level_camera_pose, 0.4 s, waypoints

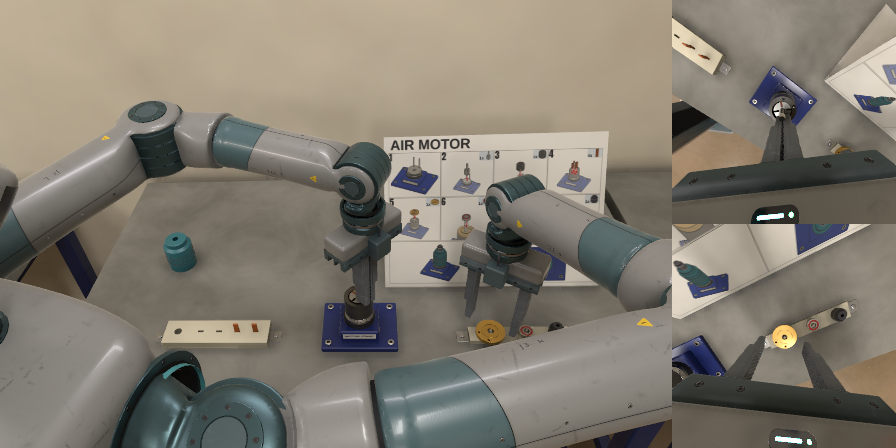R 232 744 598, 0 100 0, 82 0 -57, 70. L 11 693 619, 0 100 0, 74 0 68, 2. Base. Camera 1654, -4 65 76, 100 6 0
R558686400500600500582500443070 L503673405500600500574500568002 B500500500

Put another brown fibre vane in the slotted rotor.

R558686399500600499582500443070 L503674405500600500574500568000
